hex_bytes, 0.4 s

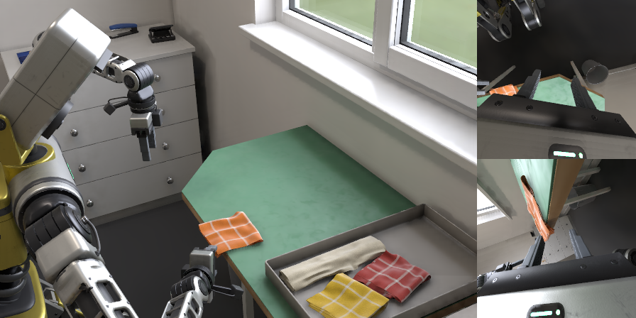R -107 877 1029, 15 38 91, -7 93 -37, 50. L -276 726 1313, 0 100 0, 7 0 100, 60. Base. Camera 875, -3 50 86, 100 5 0

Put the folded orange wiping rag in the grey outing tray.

8087B68808008008008CC800800800800800800738800800800
